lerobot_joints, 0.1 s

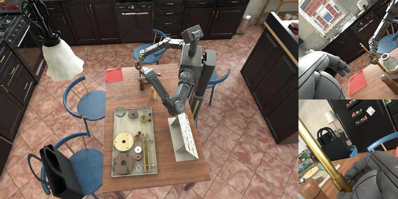R joints 58 41 -83 59 -12 60 144, 541 -131 158, -46 84 -29, 86 50 6, 13, tips 13 26 104, 18 51 105, 3 52 105, -11 50 102, -23 49 92. L joints 91 86 -54 119 127 -72 -19, 384 259 487, 13 -22 -97, -48 84 -26, 67, tips 13 1 105, 20 -79 105, 6 -79 105, -9 -34 55, -18 -33 50. Torso joints 756. Base. Camera 170 1207 1516, 11 -57 -81, -98 -19 0
{"right_j1.pos": 57.5, "right_j2.pos": 40.9, "right_j3.pos": -83.3, "right_j4.pos": 58.7, "right_j5.pos": -12.5, "right_j6.pos": 59.9, "right_j7.pos": 143.9, "right_grip.pos": 17, "right_thumb_x.pos": 12.9, "right_thumb_y.pos": 25.8, "right_thumb_z.pos": 104.0, "right_index_x.pos": 17.6, "right_index_y.pos": 51.5, "right_index_z.pos": 104.8, "right_middle_x.pos": 3.5, "right_middle_y.pos": 52.1, "right_middle_z.pos": 105.4, "right_ring_x.pos": -10.6, "right_ring_y.pos": 49.7, "right_ring_z.pos": 102.4, "right_little_x.pos": -23.5, "right_little_y.pos": 49.1, "right_little_z.pos": 92.0, "left_j1.pos": 90.8, "left_j2.pos": 86.2, "left_j3.pos": -54.2, "left_j4.pos": 118.9, "left_j5.pos": 127.4, "left_j6.pos": -72.3, "left_j7.pos": -19.3, "left_grip.pos": 83, "left_thumb_x.pos": 12.7, "left_thumb_y.pos": 0.8, "left_thumb_z.pos": 104.5, "left_index_x.pos": 19.5, "left_index_y.pos": -78.7, "left_index_z.pos": 105.3, "left_middle_x.pos": 5.8, "left_middle_y.pos": -79.3, "left_middle_z.pos": 104.8, "left_ring_x.pos": -8.7, "left_ring_y.pos": -34.2, "left_ring_z.pos": 55.1, "left_little_x.pos": -18.2, "left_little_y.pos": -33.0, "left_little_z.pos": 49.7, "t1.pos": 755.6, "forward.pos": 0.0, "left.pos": 0.0, "turn_left.pos": 0.0}

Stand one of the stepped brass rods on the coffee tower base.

{"right_j1.pos": 57.2, "right_j2.pos": 40.4, "right_j3.pos": -83.2, "right_j4.pos": 57.5, "right_j5.pos": -12.4, "right_j6.pos": 60.4, "right_j7.pos": 143.4, "right_grip.pos": 0, "right_thumb_x.pos": 13.6, "right_thumb_y.pos": 42.1, "right_thumb_z.pos": 98.2, "right_index_x.pos": 17.3, "right_index_y.pos": 40.5, "right_index_z.pos": 101.3, "right_middle_x.pos": 3.6, "right_middle_y.pos": 48.4, "right_middle_z.pos": 103.9, "right_ring_x.pos": -9.9, "right_ring_y.pos": 47.3, "right_ring_z.pos": 101.6, "right_little_x.pos": -23.3, "right_little_y.pos": 48.8, "right_little_z.pos": 92.0, "left_j1.pos": 90.8, "left_j2.pos": 86.3, "left_j3.pos": -54.2, "left_j4.pos": 119.0, "left_j5.pos": 127.5, "left_j6.pos": -72.3, "left_j7.pos": -19.3, "left_grip.pos": 83, "left_thumb_x.pos": 12.7, "left_thumb_y.pos": 1.0, "left_thumb_z.pos": 104.5, "left_index_x.pos": 19.4, "left_index_y.pos": -78.6, "left_index_z.pos": 105.3, "left_middle_x.pos": 5.8, "left_middle_y.pos": -79.4, "left_middle_z.pos": 104.9, "left_ring_x.pos": -8.7, "left_ring_y.pos": -34.2, "left_ring_z.pos": 55.2, "left_little_x.pos": -18.1, "left_little_y.pos": -33.1, "left_little_z.pos": 49.6, "t1.pos": 755.7, "forward.pos": -0.1, "left.pos": 0.1, "turn_left.pos": 0.0}
